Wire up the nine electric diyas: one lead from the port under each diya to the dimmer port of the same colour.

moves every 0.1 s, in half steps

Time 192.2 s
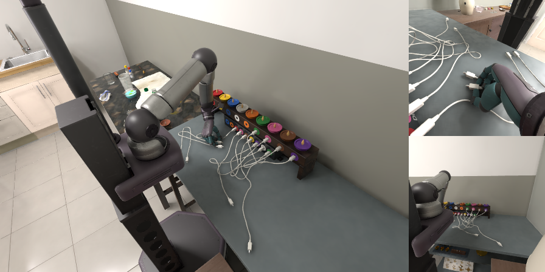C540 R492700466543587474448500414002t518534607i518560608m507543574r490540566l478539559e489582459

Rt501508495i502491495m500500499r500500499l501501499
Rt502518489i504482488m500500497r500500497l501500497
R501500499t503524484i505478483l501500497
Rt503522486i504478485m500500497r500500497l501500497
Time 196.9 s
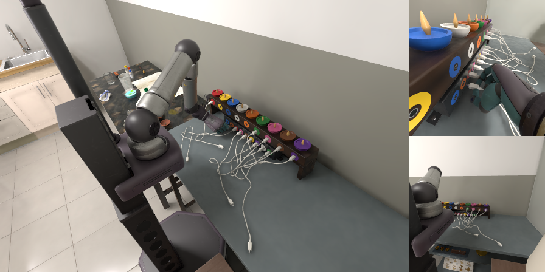C540 R506693486553583519556483419001t518535607i518558609m507545562r490543556l478542550e473575468

R511498506
R510498505
R507498504500502500500
R507498504501506499500
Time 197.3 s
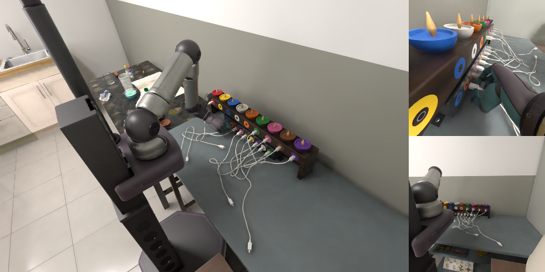C540 R508692487553583519555483419001t518535607i518558609m507545562r490543556l478542550e473575467

R507498504501508499500
Rt502515492i503486491
Rt503517490i504483489
Rt503520488i504481487
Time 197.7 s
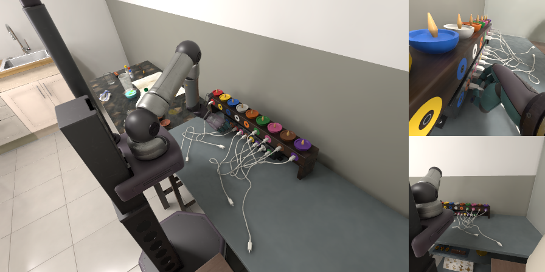C540 R509692488554582517553483417001t519535607i518558609m507545562r490543556l478542550e474576468

Rt503522486i505479485
Rt503524484i505478483
Rt504526482i506476481
hold
R503498500500502500500
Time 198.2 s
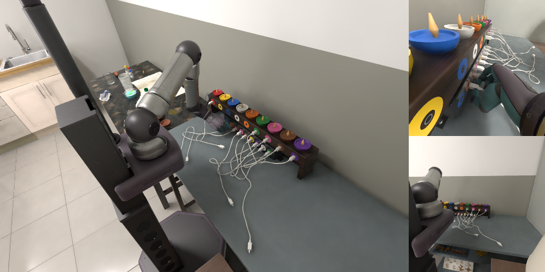C540 R509692488554582517553483417001t519535607i518558609m507545562r490543556l478542550e474576468

R507498502500506500500
R510498505
R514498506
R514498506501502499500
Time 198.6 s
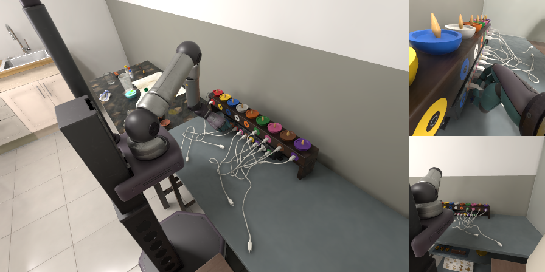C540 R509692488555582516551482416001t519535607i518558609m507545562r490543556l478542550e474577468

R514498506
hold
hold
hold
R508500503
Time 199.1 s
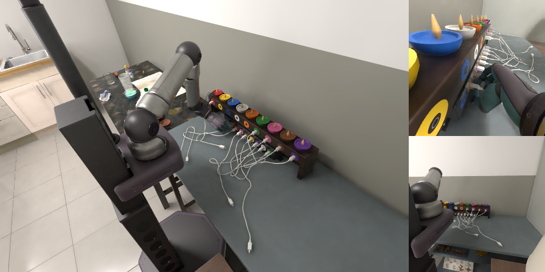C540 R510692488555582516550482415001t518535607i518558609m507545562r490543556l478542550e474577468

R506500503t503521487i504480486
R503500500t501507496i501493496
R500500497t500499500i500501500
R497498497t500497500i499503500
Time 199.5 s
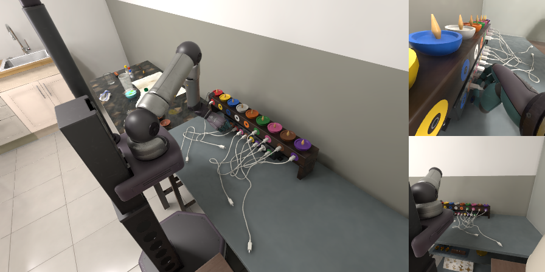C540 R510692488555582516550482415002t518534607i518558608m507545562r490543556l478542550e474577468

R496498496t500495501i499505500
R494496494
Rt500499500
R494492494
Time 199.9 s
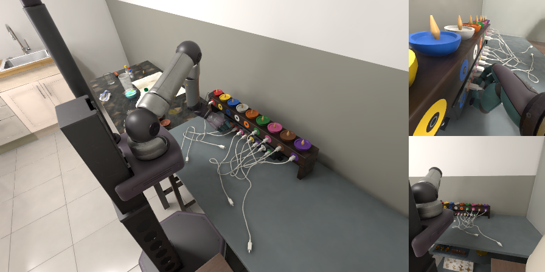C540 R509692488555582516550482415008t518531607i518562608m507545562r490543556l478542550e474576468

R492486491i499503501
R481474485
R469464477501502501500i500501500m500499505r500498504l501498502
R456458465501512501500i500499499m500499508r500499504l501498505
